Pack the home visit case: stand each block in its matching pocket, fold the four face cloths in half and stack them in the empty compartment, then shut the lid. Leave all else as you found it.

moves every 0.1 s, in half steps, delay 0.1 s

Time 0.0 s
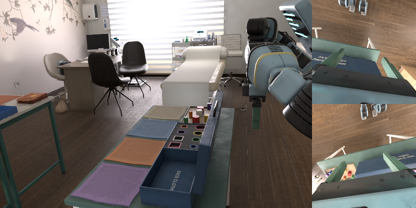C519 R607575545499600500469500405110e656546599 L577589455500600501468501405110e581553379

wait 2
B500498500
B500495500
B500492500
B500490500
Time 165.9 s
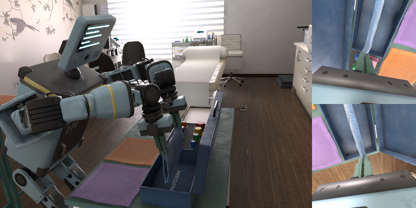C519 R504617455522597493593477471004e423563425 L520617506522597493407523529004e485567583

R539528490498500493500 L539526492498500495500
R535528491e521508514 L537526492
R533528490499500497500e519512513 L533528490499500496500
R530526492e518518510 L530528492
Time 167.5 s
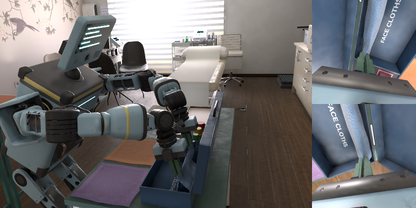C519 R513638453525597492592474471004e430573428 L529638504525597492408526528004e486579579

R477518507 L477518507
R478518507 L478520507
R478518507501500503500 L478520507499500502500
R479520505 L477520507501500503500e502500511
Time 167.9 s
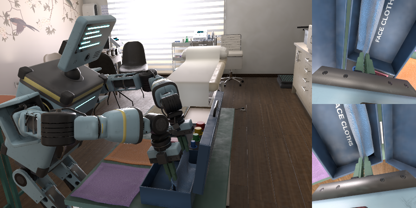C519 R508642455524597493593475471004e427574425 L524642505524597493407525528004e487580582

R479522505 L478520507501500503500e502496507
R477522507499500502500 L478520507501500503500e502500505
R477520507501500503500 L478520507501500503500e503508510
R479520505501500503500 L478522507
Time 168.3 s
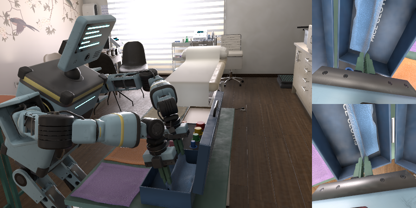C519 R503646456522597493593477471004e426575424 L519647506522597493407523528004e488580584

R481520506 L481520506501500503500
R481522506501500503500 L481520506
R481520506501500503500 L481520506501500503500
R482520504 L481522506
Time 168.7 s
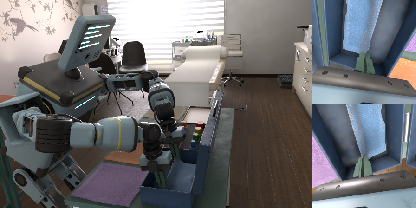C519 R498651457520598494593479471004e424577422 L514652508520598494406521528004e489583586

R483520505499500502500 L483520507501500503500
R483520505501500503500e500498500 L483520505
R483520505501500503500e500500500 L483520505499500502500
R485516505501500503500 L485518505499500502500
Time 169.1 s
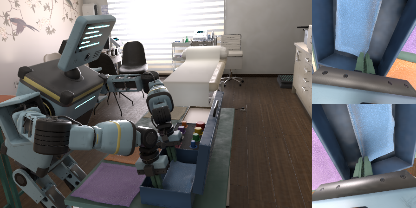C519 R495656459518598495594481471004e423578421 L510656509519598494406519529004e489585587

R486516504 L488514504501500503500
R490510503 L490510503
R493506502 L493508502
R496504499
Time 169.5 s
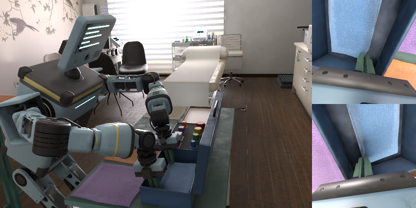C519 R492658459518598495594481471004e423579421 L509659510518598495406518529004e489586587

hold
hold
hold
R498500499499500502508 L500500500501500503508
R498500499499500502510 L500500500499500502510
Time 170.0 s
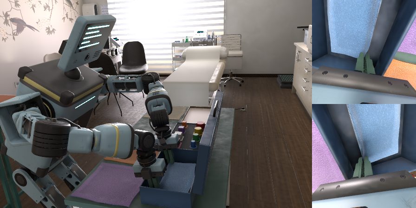C519 R492658459518598495594481471004e423579421 L508659510518598495406518529005e489586587

R500500500499500502504 L500498500500500500504
R502498501 L500496500500500500493
R502496501501498503506 L500496500499500502506
R500496500501498503509 L500496500499500502511
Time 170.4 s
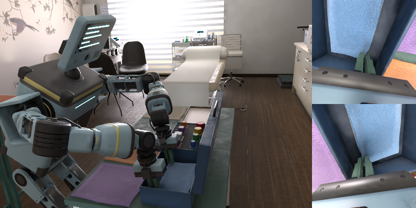C519 R492658459517598495594483471008e423579421 L508659510517598495406517529006e489586587

R500494500 L500494500
R499488502 L497490501
R497484501 L497484501
R497482501 L497482501
